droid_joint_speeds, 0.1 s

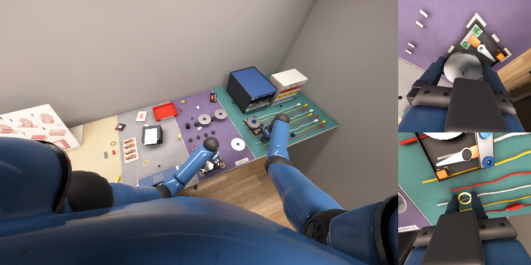R joints 18 34 53 0 -86 -45, 601 -380 12, 0 0 -100, 45 -89 0, 32. L joints -36 4 99 0 -104 5, 388 -7 29, 0 0 -100, -51 -86 0, 93. Torso joints 730. Base. Camera 98 10 821, 52 7 -85, 14 -99 0

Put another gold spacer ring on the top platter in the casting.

[0.00, 0.00, 0.01, 0.00, 0.00, 0.00, 0.77, 0.00, -0.01, -0.05, 0.00, 0.06, 0.00, 0.11, 0.000, 0.000, 0.000, 0.00]
